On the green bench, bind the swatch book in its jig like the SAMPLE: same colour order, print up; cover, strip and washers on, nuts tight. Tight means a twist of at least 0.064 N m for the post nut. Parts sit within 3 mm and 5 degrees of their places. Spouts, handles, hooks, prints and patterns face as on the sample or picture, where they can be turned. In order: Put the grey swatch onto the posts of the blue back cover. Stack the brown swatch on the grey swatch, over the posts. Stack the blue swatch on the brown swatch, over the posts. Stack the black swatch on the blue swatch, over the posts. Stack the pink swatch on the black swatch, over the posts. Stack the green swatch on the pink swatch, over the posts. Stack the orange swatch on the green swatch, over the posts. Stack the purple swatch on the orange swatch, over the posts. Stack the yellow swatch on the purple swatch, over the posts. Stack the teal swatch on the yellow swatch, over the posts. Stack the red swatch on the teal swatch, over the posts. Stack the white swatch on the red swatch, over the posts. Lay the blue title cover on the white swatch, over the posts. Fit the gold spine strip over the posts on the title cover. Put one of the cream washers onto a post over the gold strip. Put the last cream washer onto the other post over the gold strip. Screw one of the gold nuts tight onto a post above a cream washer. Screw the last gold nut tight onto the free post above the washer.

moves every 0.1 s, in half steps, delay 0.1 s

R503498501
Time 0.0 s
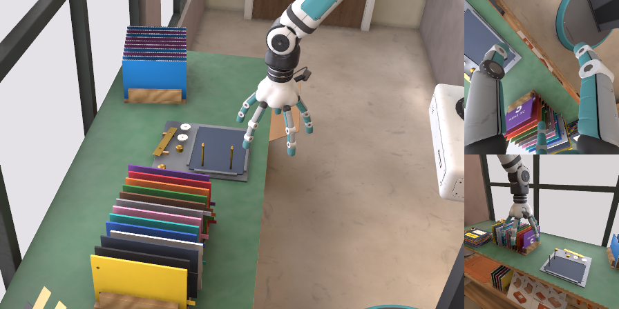C538 R537712548500600500482500402158t500410647i585472647m553573647r447573647l415472647e599570528

B500503500
B499512500
B497524500
B496535500
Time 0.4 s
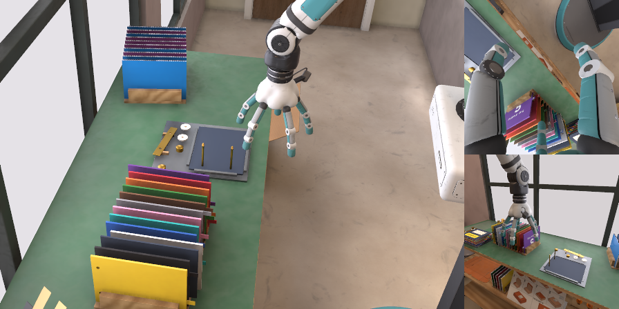C538 R537712546500600500482500402158t500410647i585472647m553573647r447573647l415472647e599570526

B495544500
B494551500
B494555500
B494556500
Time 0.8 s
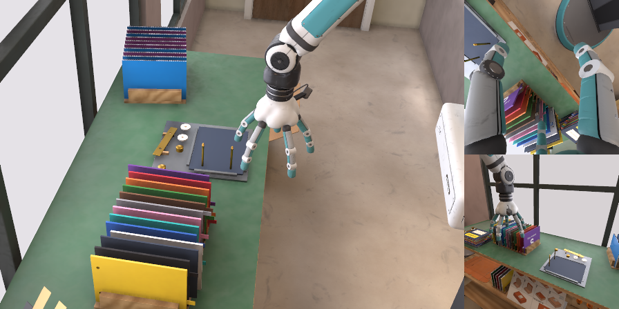C538 R535712525500600500482500402158t500410647i585472647m553573647r447573647l415472647e598570508

B494554500
B494550500
B495544500
B496536499
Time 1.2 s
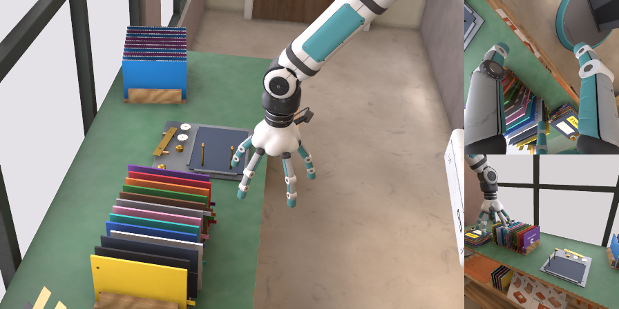C538 R534711502500600500482500402158t500410647i585472647m553573647r447573647l415472647e596570484

B497526499
B499514500
hold
hold
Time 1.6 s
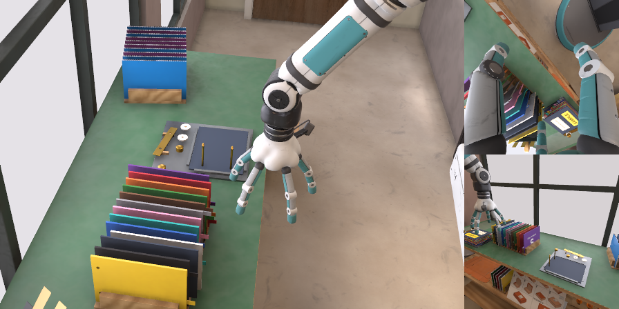C538 R533711492500600500482500402158t500410647i585472647m553573647r447573647l415472647e595570473

hold
hold
hold
hold
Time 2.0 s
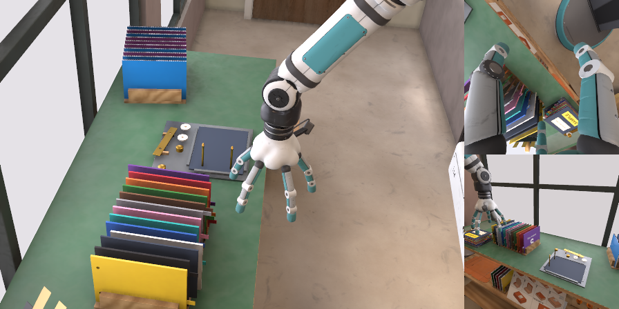C538 R533712493500600500482500402158t500410647i585472647m553573647r447573647l415472647e595570473

hold
hold
hold
Ri504499498l496499498
Ri512496494l488496494
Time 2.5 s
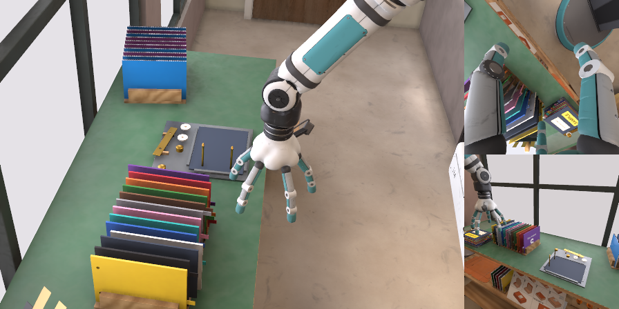C538 R533712493500600500482500402158t500410647i586472646m553573647r447573647l414472646e595570473

Ri513496493l487496493
Ri517495490l483495490
Ri515495490l487496491
Ri512496491l488496491
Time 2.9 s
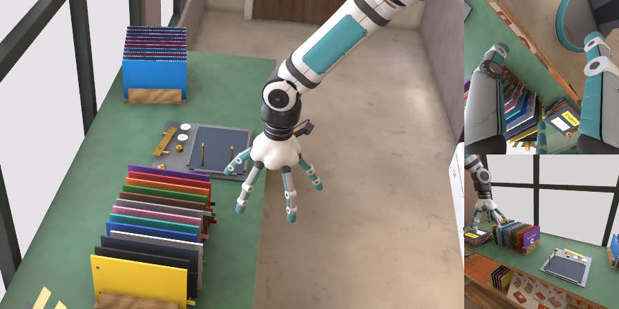C538 R533712493500600500482500402158t500410647i602467638m553573647r447573647l398467638e595570473

Ri508497493l491497493
hold
Rt500501500m499499500r501499500
R495498502t500505500m497496500r503496500
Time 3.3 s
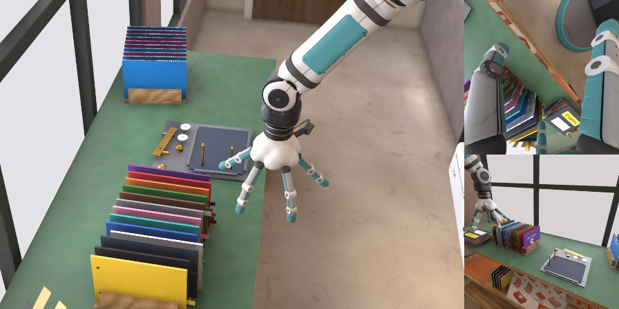C538 R533712493500600500482500402158t500410647i612464630m553572647r447572647l388464630e595570473

R484500503t500508500m495494500r505494500
R469502503t500510500m494492500r506492500
R452504506t500510500m494492500r506492500
R433506508500498500500t500508500m494492500r506492500
